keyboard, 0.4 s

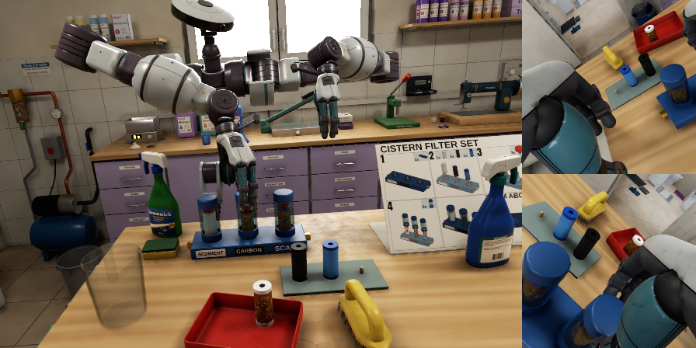R -69 358 945, -3 100 0, 29 0 -96, 49, tips 21 24 153, 29 95 155, 5 91 154. L 182 228 1108, -1 100 0, -3 0 100, 46, tips 21 -25 153, 30 -91 155, 6 -91 154. Base. Camera 522, -2 31 95, 100 7 0

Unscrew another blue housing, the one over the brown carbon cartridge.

R> a1 w1 q28 x14
